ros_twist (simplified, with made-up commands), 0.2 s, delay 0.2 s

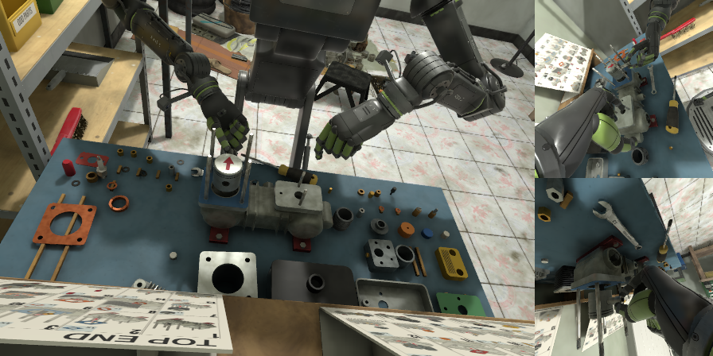R 365 -144 140, 95 29 12, -8 61 -79, 3, tips 16 33 125, 16 58 126, 7 44 65, -10 42 58, -22 41 52. L 370 73 182, 0 0 -100, -31 95 0, 39, tips 15 -10 124, 15 -84 125, 7 -43 74, -10 -40 66, -21 -39 60. Base. Camera 892 -154 662, -66 13 -74, -1 98 18

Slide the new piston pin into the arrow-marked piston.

right_twist: {linear: {x: 0.000, y: 0.000, z: 0.000}, angular: {x: 0.00, y: 0.00, z: 0.00}}
right_gripper: {position: 0.000}
right_thumb: {thumb_x: -0.009, thumb_y: 0.004, thumb_z: -0.002}
right_index: {index_x: 0.000, index_y: 0.000, index_z: 0.000}
right_middle: {middle_x: 0.000, middle_y: 0.000, middle_z: 0.000}
right_ring: {ring_x: 0.000, ring_y: 0.000, ring_z: 0.000}
right_little: {little_x: 0.000, little_y: 0.000, little_z: 0.000}
left_twist: {linear: {x: 0.000, y: 0.000, z: 0.000}, angular: {x: 0.00, y: 0.00, z: 0.00}}
left_gripper: {position: 0.039}
left_thumb: {thumb_x: 0.000, thumb_y: 0.000, thumb_z: 0.000}
left_index: {index_x: 0.000, index_y: 0.000, index_z: 0.000}
left_middle: {middle_x: 0.000, middle_y: 0.000, middle_z: 0.000}
left_ring: {ring_x: 0.000, ring_y: 0.000, ring_z: 0.000}
left_little: {little_x: 0.000, little_y: 0.000, little_z: 0.000}
cmd_vel: {linear: {x: 0.000, y: 0.000}, angular: {z: 0.00}}
